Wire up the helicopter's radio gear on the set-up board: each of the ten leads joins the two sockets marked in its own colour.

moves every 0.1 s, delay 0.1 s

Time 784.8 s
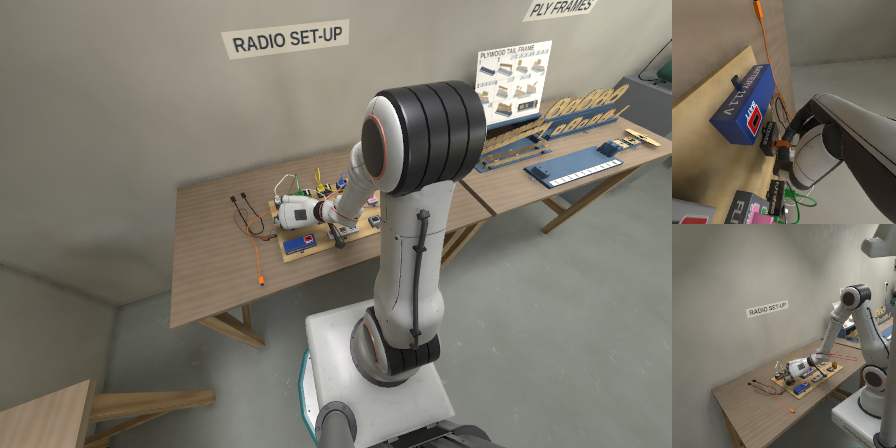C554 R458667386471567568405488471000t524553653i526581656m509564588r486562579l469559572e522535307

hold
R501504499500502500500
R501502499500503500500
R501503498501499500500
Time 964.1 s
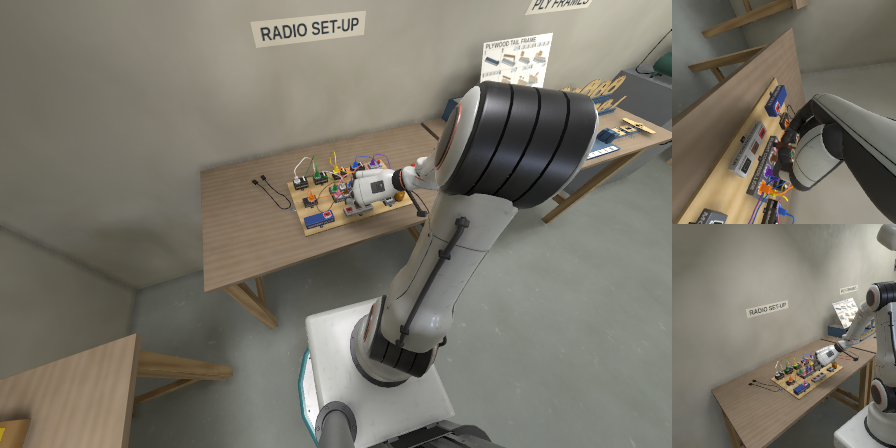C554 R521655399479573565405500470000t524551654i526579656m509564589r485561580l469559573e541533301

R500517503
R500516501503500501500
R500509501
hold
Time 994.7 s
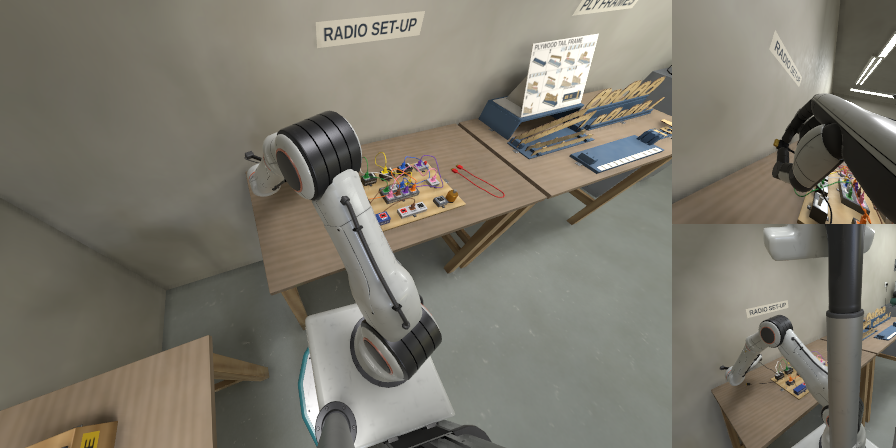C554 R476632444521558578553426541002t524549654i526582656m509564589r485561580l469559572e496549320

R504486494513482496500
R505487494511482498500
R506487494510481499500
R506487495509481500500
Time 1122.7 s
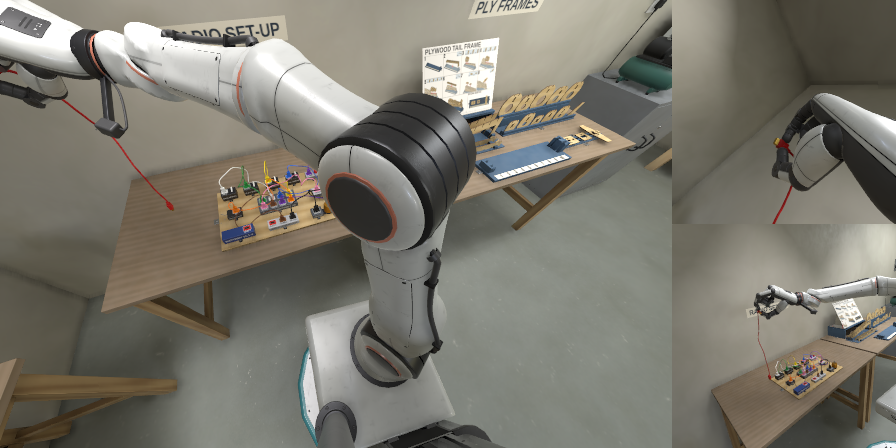C554 R359541351415550514448418476002t525550655i526583656m509564589r486561579l469559572e512532291

R499547498503493486500
R505548500503494485500
R510549501502494484500
R513550502501495484500
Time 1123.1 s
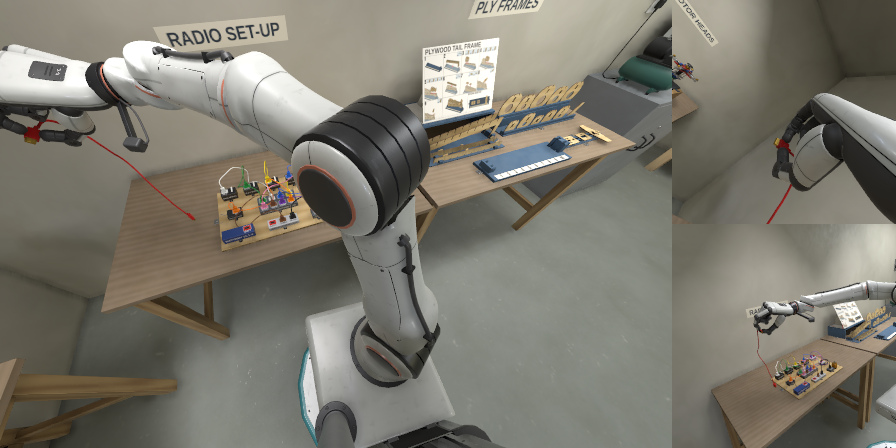C554 R358563350426567508435433465002t524550655i526583656m509564589r486561579l469559572e506534296

R517550503501496484500
R521549503501497484500
R524548504501497484500
R526547505500497484500
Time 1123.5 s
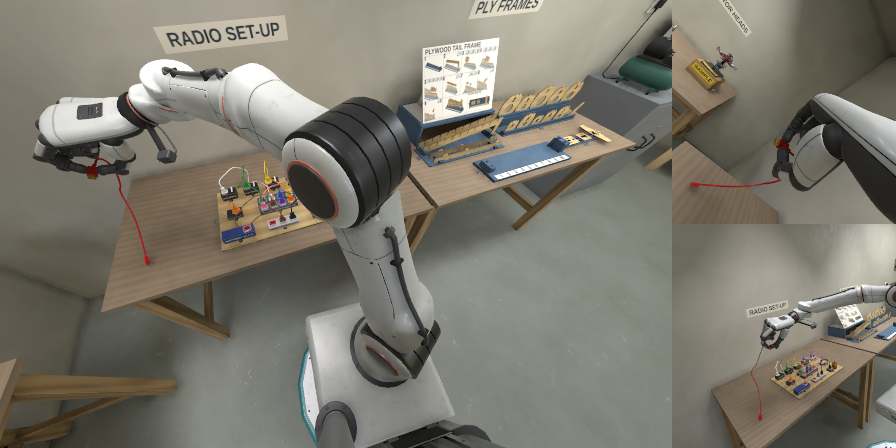C554 R367589351446584505422452459002t524550655i526583656m509564589r486561579l469559572e503536300

R528547505499498483500
R530546505499499484500
R530545505499499485500
R529542505498500487500
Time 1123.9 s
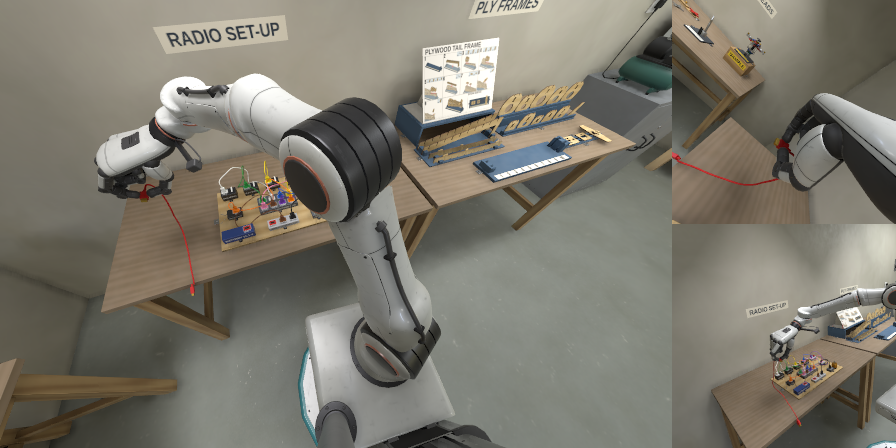C554 R380611354467594503414471458002t524550654i526583656m509564589r486561579l469559572e502538303

R518525503498500492500
R507507501
hold
hold
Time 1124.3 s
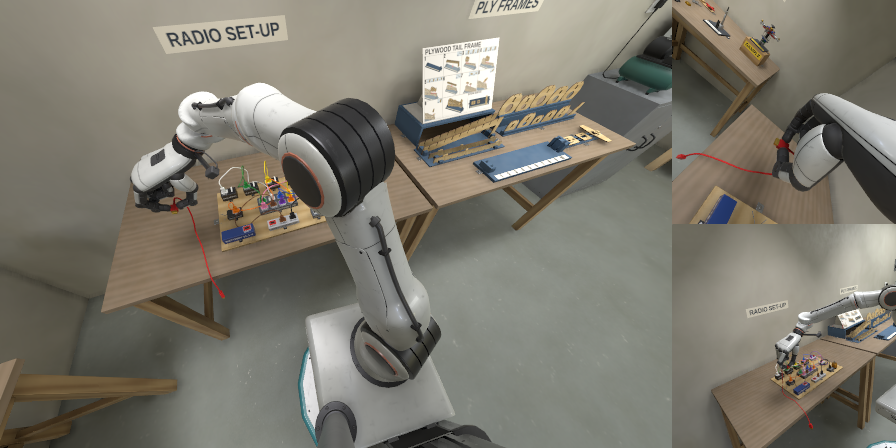C554 R387621355477597500412479458002t524550654i526583656m509564589r486561579l469559572e501539304

R501498499
hold
R501497499
hold
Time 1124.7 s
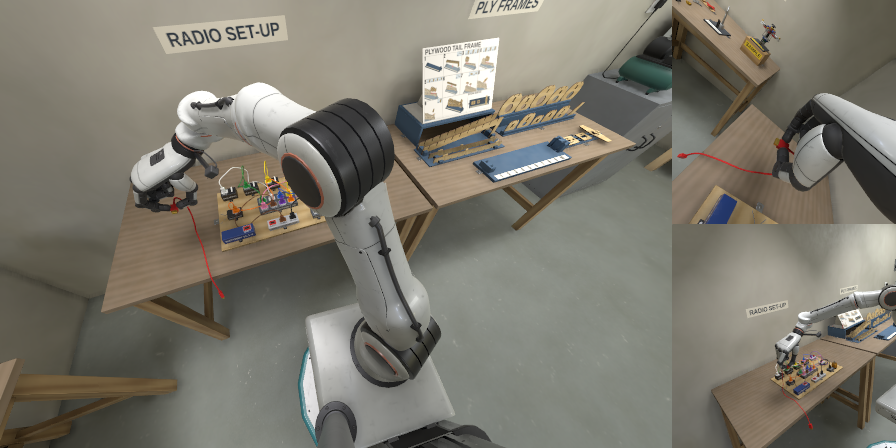C554 R386621355477597501412479458002t524550654i526583656m509564589r486561579l469559572e501539304

hold
hold
R514519502498501495500
R526540505496502490500
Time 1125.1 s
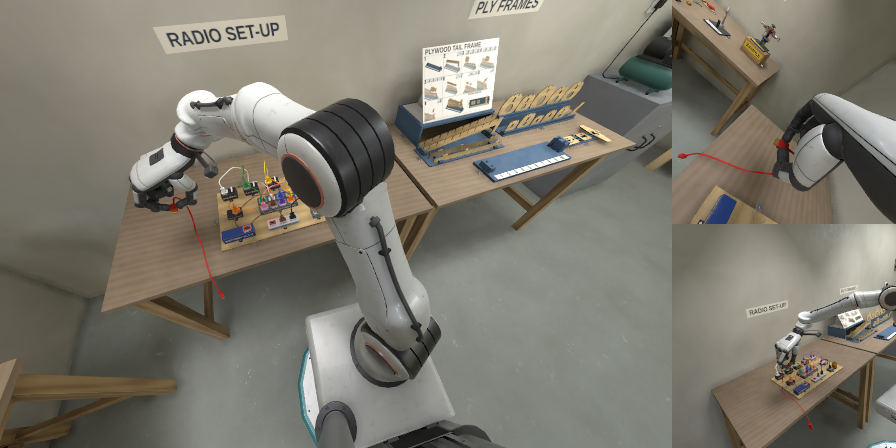C554 R387621355478597500412480458002t524550654i526583656m509564589r486561579l469559572e501539305

R528549506496501489500
R525545505496501490500
R522540504496501491500
R521536504496501492500
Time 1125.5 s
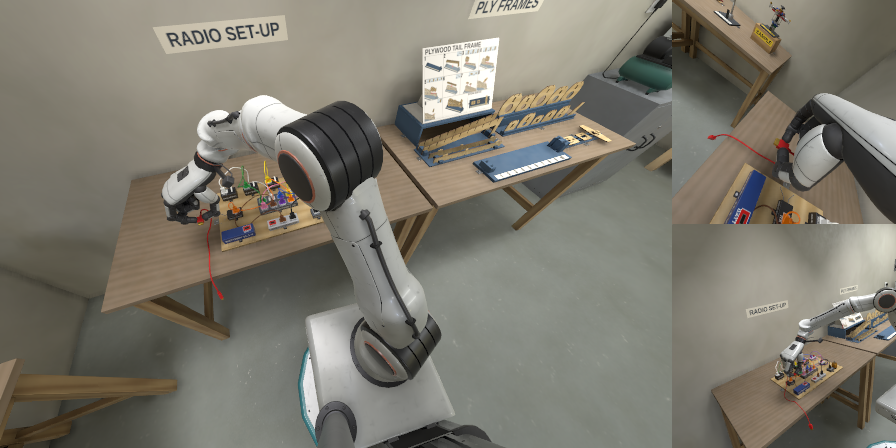C554 R398640357492600495409490461002t524550654i526583656m509564589r486561579l469559572e499542309

R518529504497502494500
R516525503497502495500
R514523502497502496500
R512523502497502497500
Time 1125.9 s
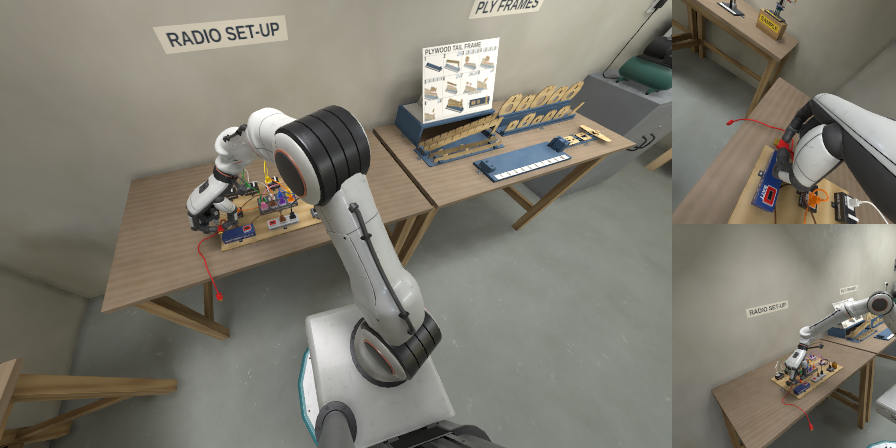C554 R406654359501599489407497463002t524550654i526583656m509564589r486561579l469559572e496546314

R509520502497501497500
R506515501498501498500
R504509500499501499500
R503505499
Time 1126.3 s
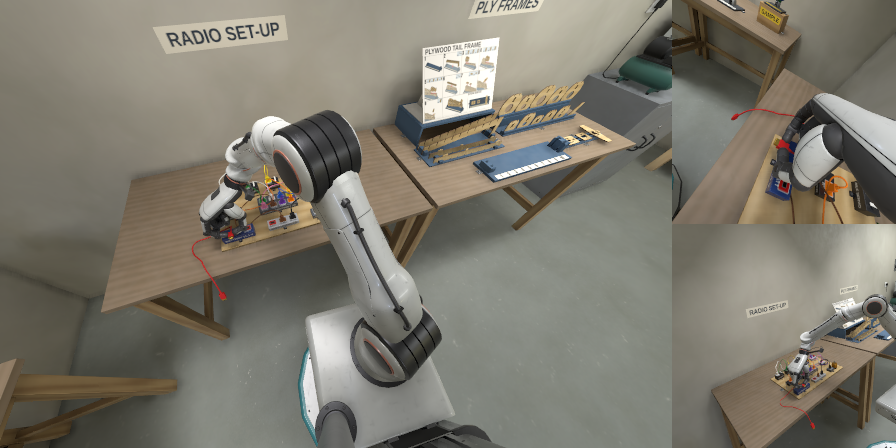C554 R410664359505599484406499466002t524550654i526583656m509564589r486561579l469559572e494549319

hold
hold
R501499500
hold
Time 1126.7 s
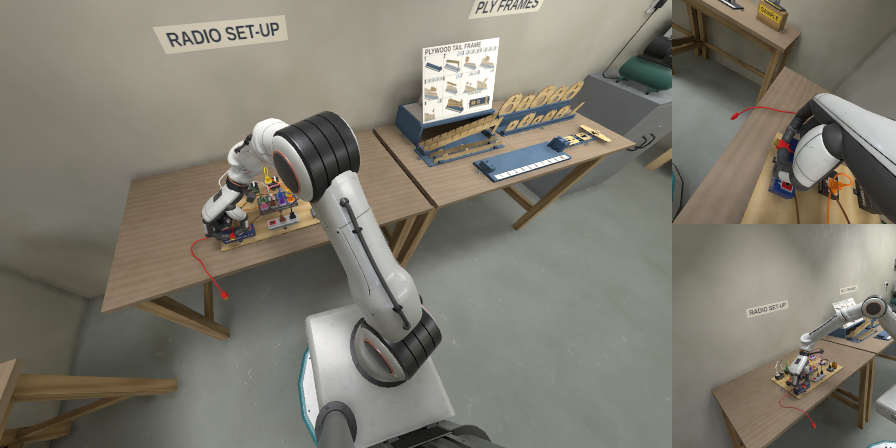C554 R410665359505599484406500466002t524550654i526583656m509564589r486561579l469559572e494550319

hold
hold
R500494497500499500500
R499489495501499500500
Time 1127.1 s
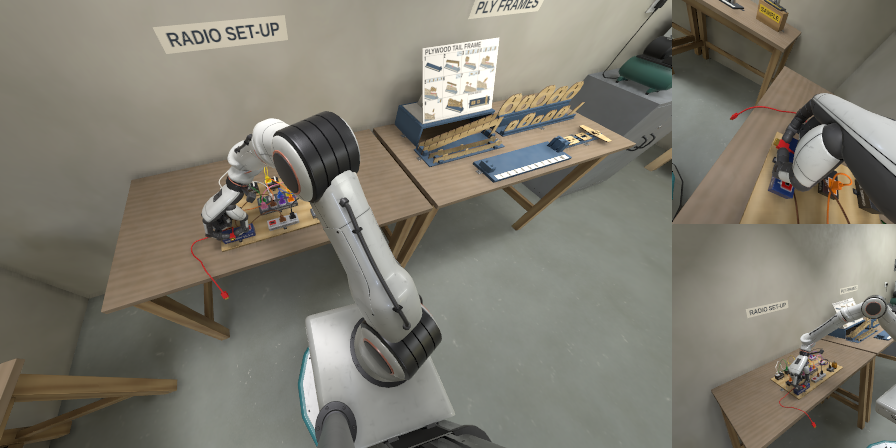C554 R410665359506599484406500466002t524550654i526583656m509564589r486561579l469559572e494549319

R497484493502499501500
R497482491502498502500
R497481490502498502500
R497480490502498503500
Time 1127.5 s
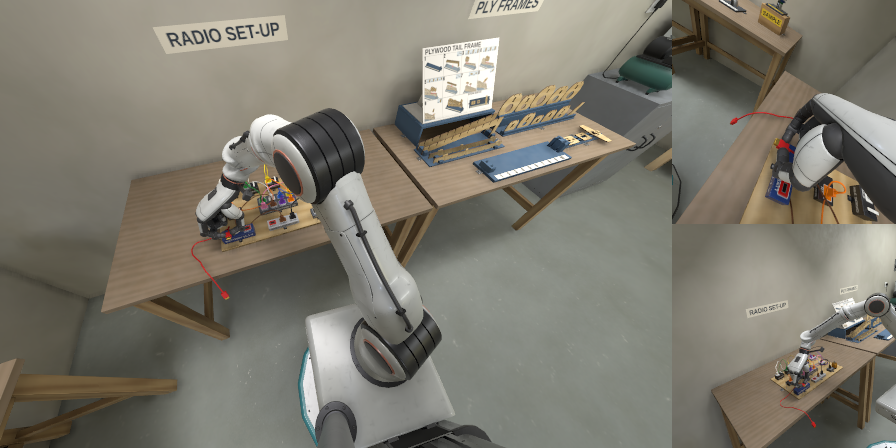C554 R409659357504599486407499464002t524550654i526583656m509564589r486561579l469559572e495547316

R497478489502498503500
R496474488503497503500
R495470486503497503500
R495466483503496504500
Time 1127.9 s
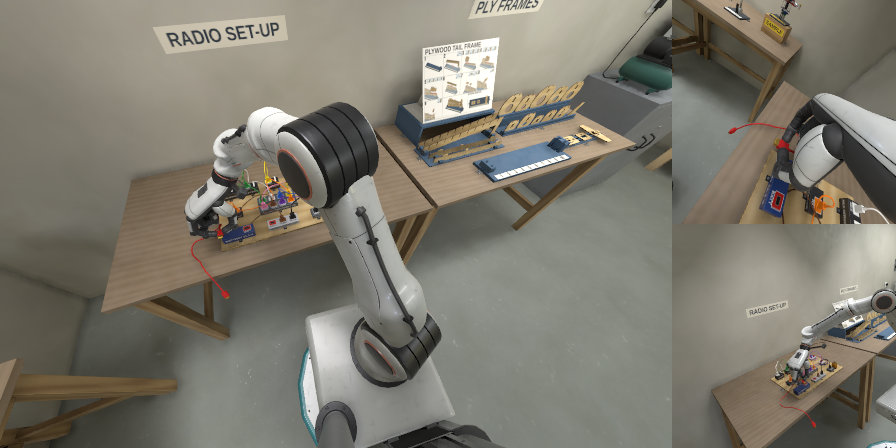C554 R406648352500600491408496460002t524550654i526583656m509564589r486561579l469559572e500541308

R495464482504496504500
R494463482504496505500
R494462482504496505500
R496462483504497505500
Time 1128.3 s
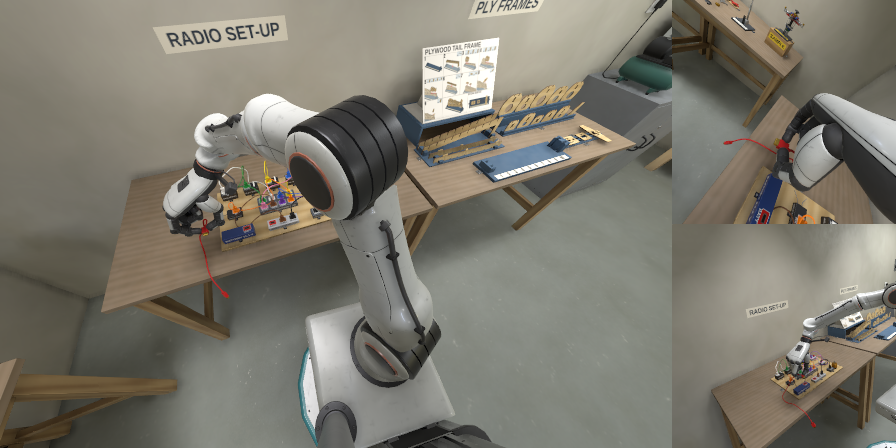C554 R403635346494600496411493455002t524550654i526583656m509564589r486561579l469559572e504536301

R496461483504497505500
R496461483504497505500
R496462484505497506500
R497461485505497506500
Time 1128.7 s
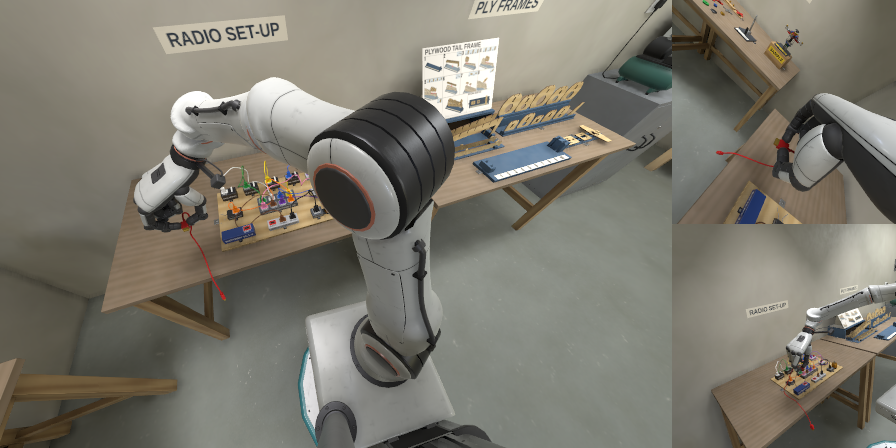C554 R400616338486599504414490449002t524550654i526583656m509564589r486561579l469559572e513531290

R499461487504497506500
R499460488504497506500
R499460490505498507500
R499460491505498507500
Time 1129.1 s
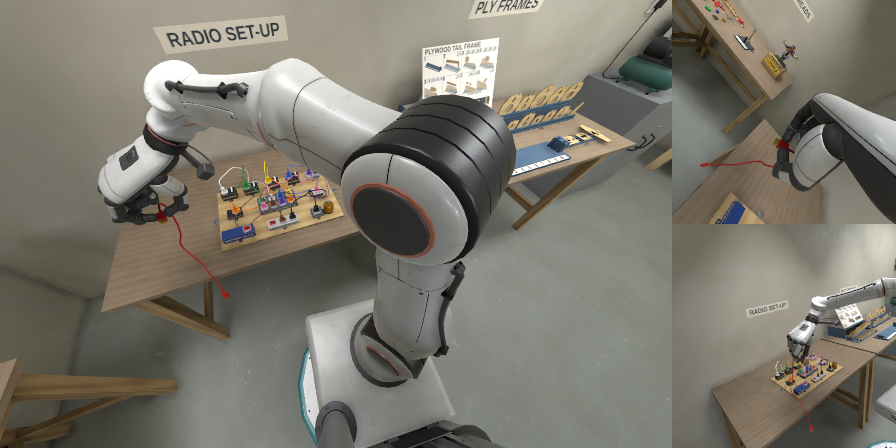C554 R399601333477597510417486445002t524550654i526583656m509564589r486561579l469559572e518530285

R500460494505499507500
R500460498505500506500
R500461502504500506500
R500462505504500506500
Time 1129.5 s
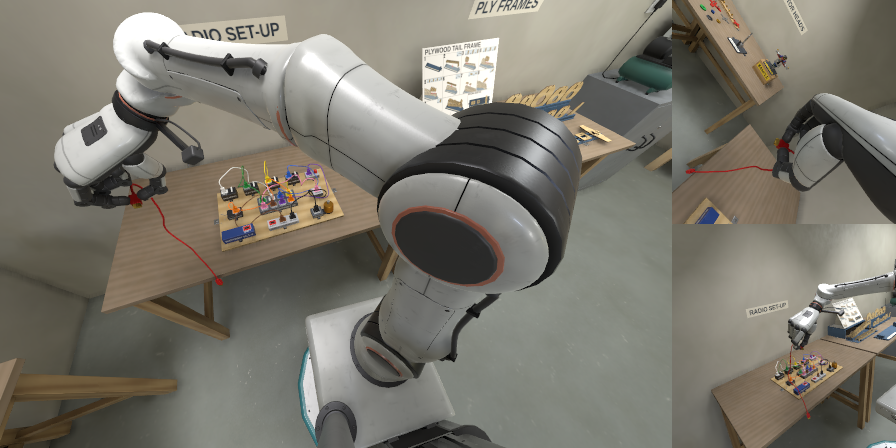C554 R397581331466592518420482443002t524550654i526583656m509564589r486561579l469559572e525528280

R500464509504501506500
R500465513505502506500
R500468517505503506500
R500469519504503506500
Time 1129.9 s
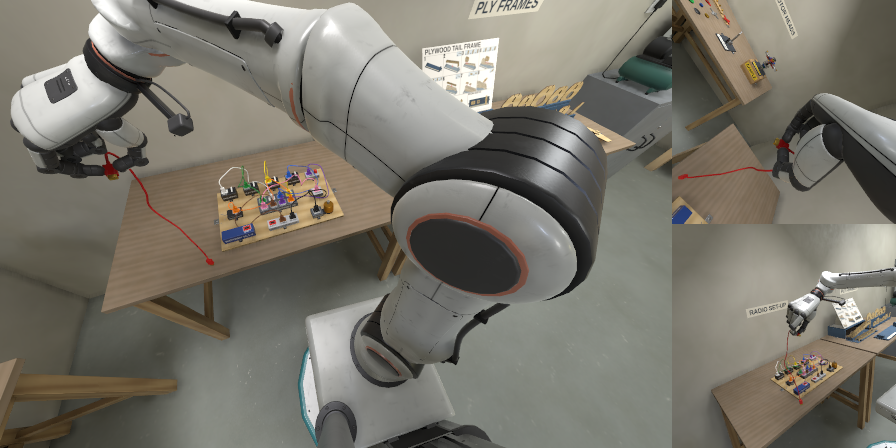C554 R396565336459588525421479443002t524550654i526583656m509564589r486561579l469559572e526528279

R500471520504503506500
R500473522504504505500
R501476521504504504500t502508497
R500479520503503504500
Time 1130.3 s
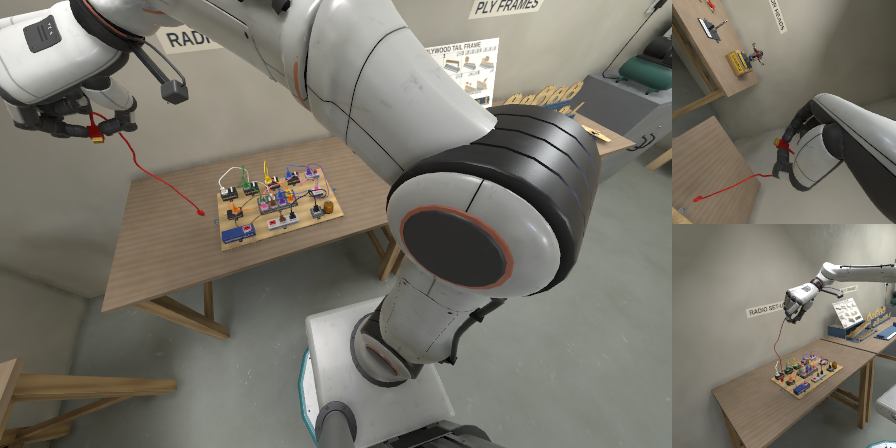C554 R395554344454583531420476446002t524550654i526583656m509564589r486561579l469559572e525528280

R500484518502503503500
R500487517502503503500
R500489516503503503500
R501490515
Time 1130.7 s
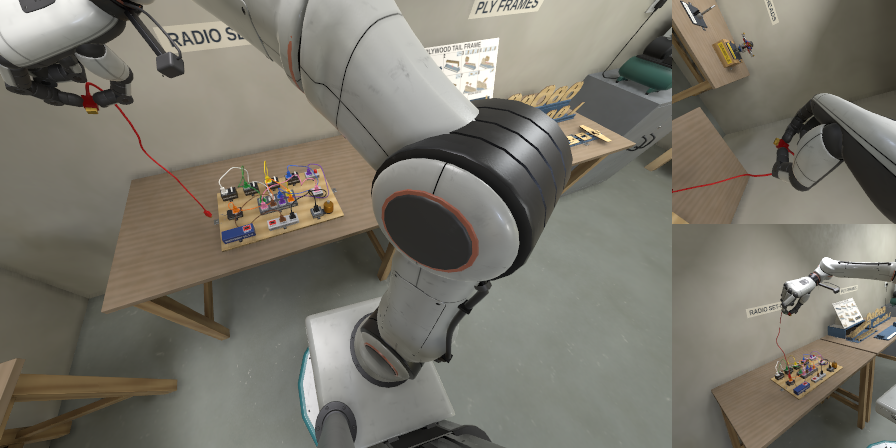C554 R394546354451580536418474449002t525550655i526583656m509564589r486561579l469559572e523529283

R501491513502502502500
R501492511
R501495506501501501500
R501497503
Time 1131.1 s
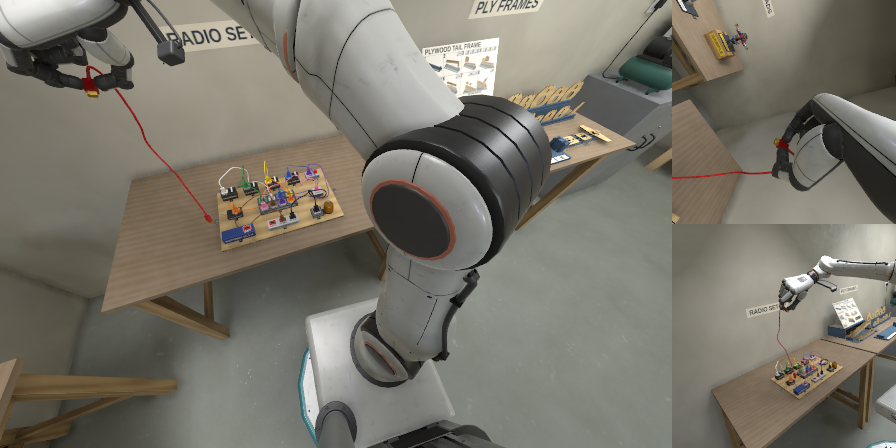C554 R394543359451578539418473450002t525550655i526583656m509564589r486561579l469559572e521529285

hold
hold
hold
hold
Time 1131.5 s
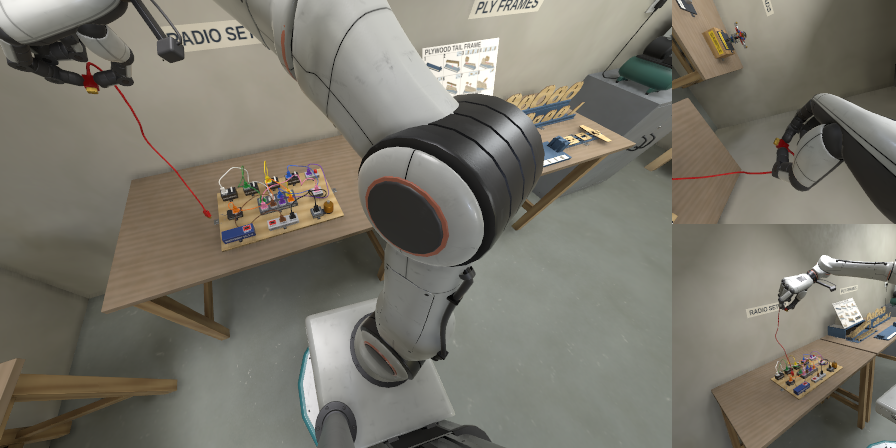C554 R394542360451578540418473450002t525550655i526583656m509564589r486561579l469559572e521529286

hold
R503499500
hold
hold
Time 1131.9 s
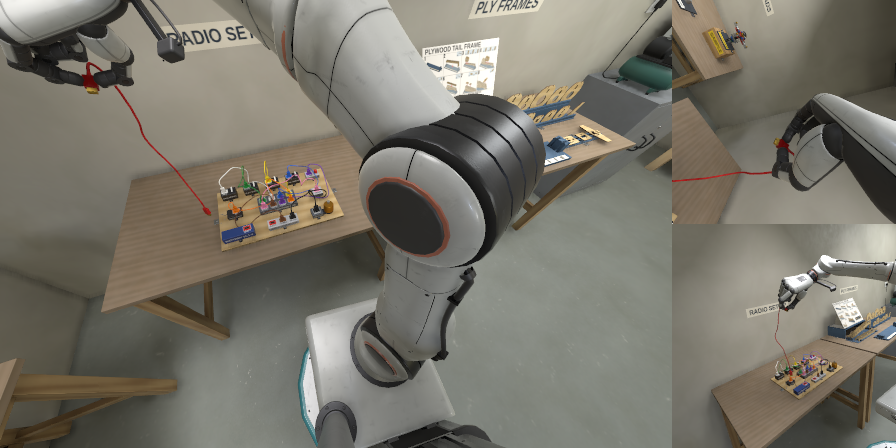C554 R394542360451577540418473450002t525550655i526583656m509564589r486561579l469559572e521529285

hold
hold
B499505500
B498514500
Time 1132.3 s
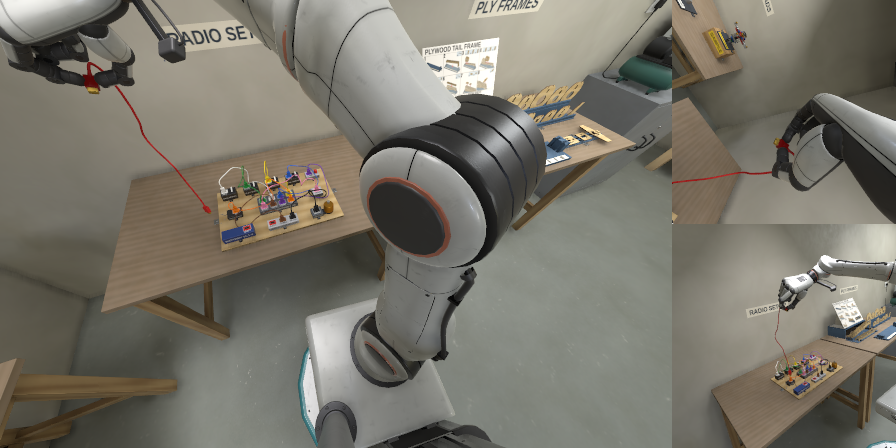C554 R394542360451577540418473450002t525550655i526583656m509564589r486561579l469559572e521529285

B498526500
B497537500
B495546500
B494554500
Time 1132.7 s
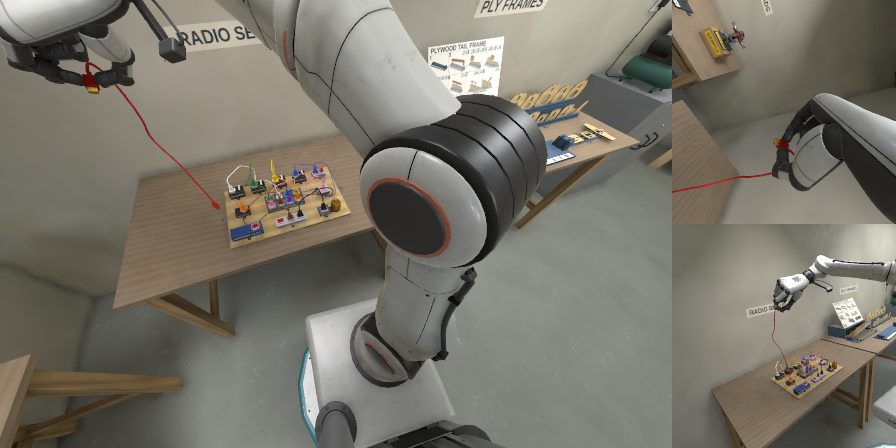C554 R394542360450577539418473450002t525550655i526583656m509564589r486561579l469559572e518529284

B494560500
R500500499 B494563500
B494564500
B494563500
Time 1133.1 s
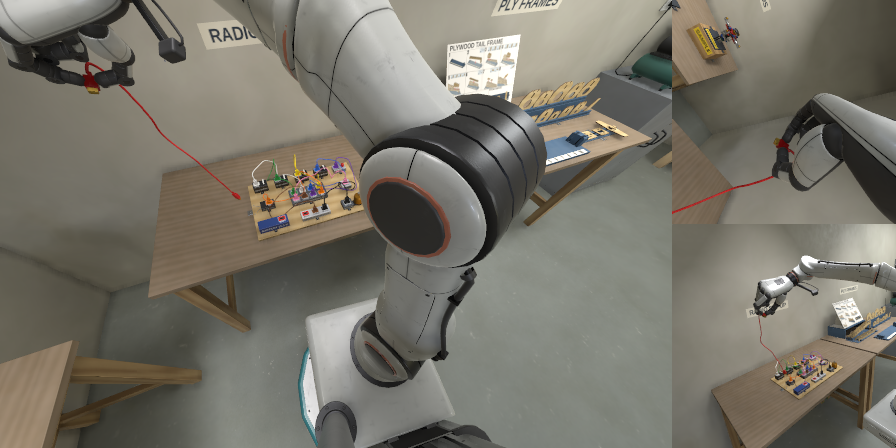C554 R394542360451577540418473450002t525550655i526583656m509564589r486561579l469559572e518529284

B494560500
B494555500
B495546500
B496537500
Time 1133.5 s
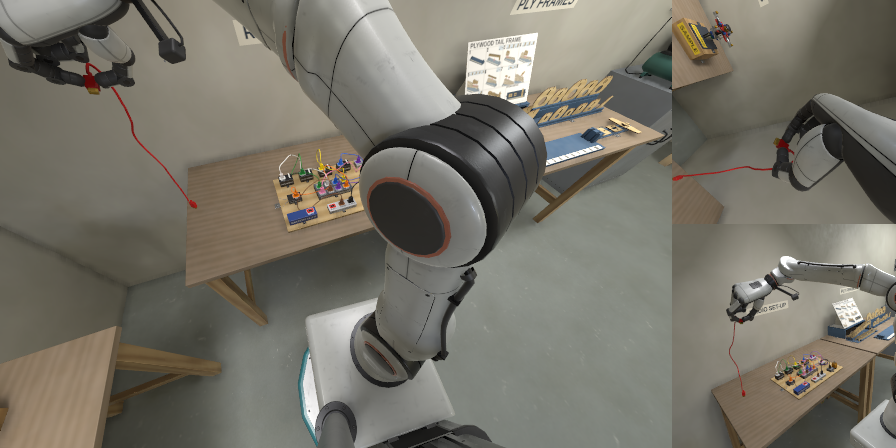C554 R394543360451578540418473450002t525550655i526583656m509564589r486561579l469559572e522529286

B497528500
B498517500
hold
hold
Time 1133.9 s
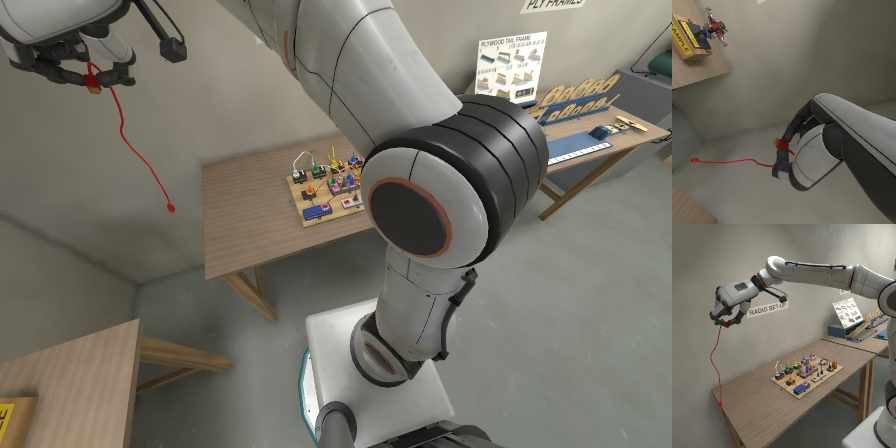C554 R395542360451578540417473450002t525550655i526583656m509564589r486561579l469559572e522529285

B500500500
hold
hold
hold
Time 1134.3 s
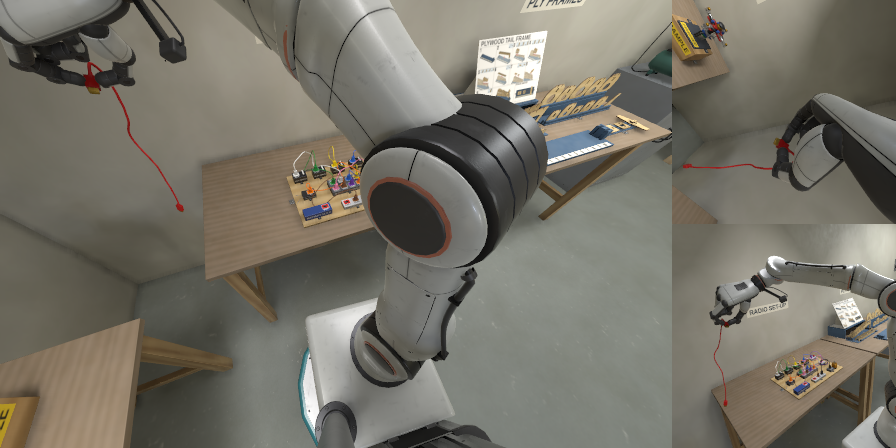C554 R394542360451578540418473450002t525550655i526583656m509564589r486561579l469559572e521529285

hold
hold
hold
hold
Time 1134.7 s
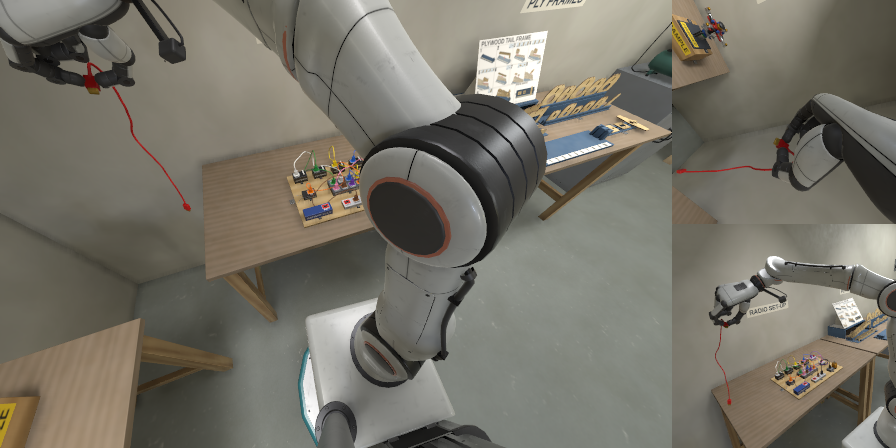C554 R394542360451577540418473450002t525550655i526583656m509564589r486561579l469559572e521529285

hold
hold
hold
hold
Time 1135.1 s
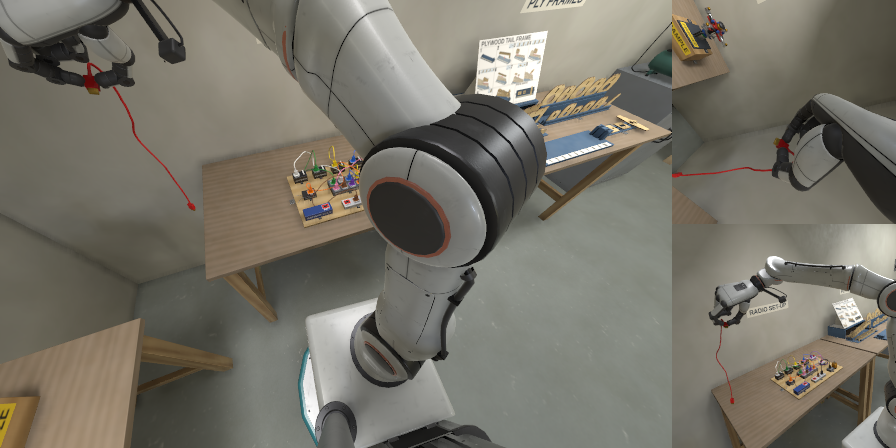C554 R394542360451577540418473450002t525550655i526583656m509564589r486561579l469559572e521529285

hold
hold
hold
hold
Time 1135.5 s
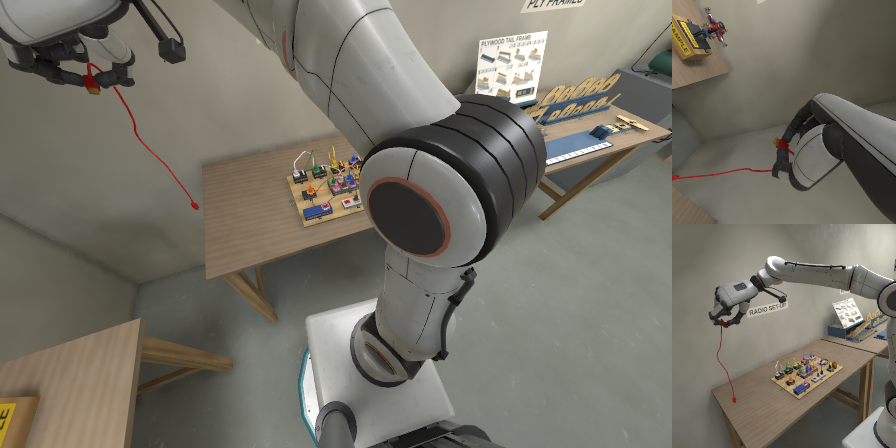C554 R394542360451577540418473450002t525550655i526583656m509564589r486561579l469559572e521529285

hold
hold
hold
hold
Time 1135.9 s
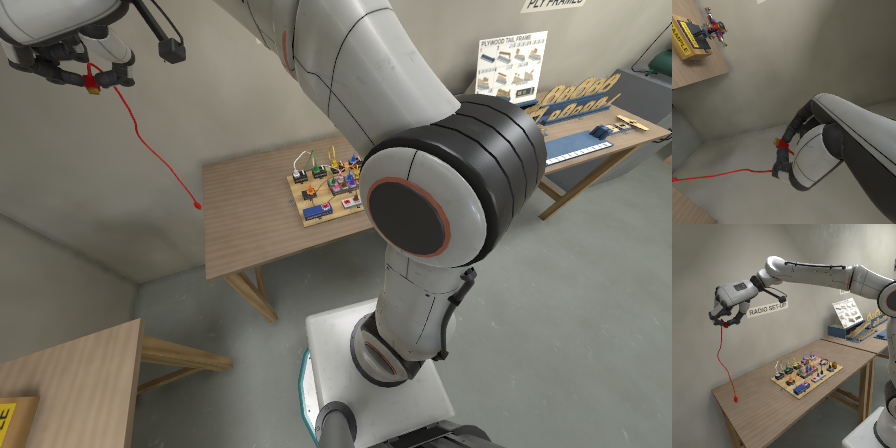C554 R394542360451577540418473450002t525550655i526583656m509564589r486561579l469559572e521529285

hold
hold
hold
hold
